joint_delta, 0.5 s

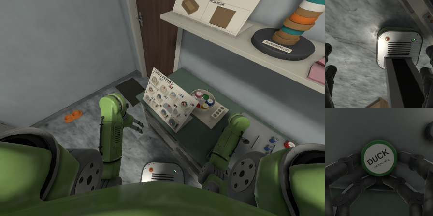R joints 33 -22 40 85 116 132 -46, 317 -426 28, -16 -20 -97, -78 62 0, 48, tips 18 -32 147, 18 33 147, -18 12 146, -18 -12 146. L joints 3 -63 88 91 110 159 -163, 325 212 180, 0 0 -100, 0 -100 0, 126, tips 18 74 147, 18 -74 147, -18 -74 147, -18 74 147. Torso joints 753. Base. Camera 100 3 785, 53 3 -85, 6 -100 0

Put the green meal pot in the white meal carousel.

R497495514501490513482480t500525492i500463487m500470484r500531483 B500500500
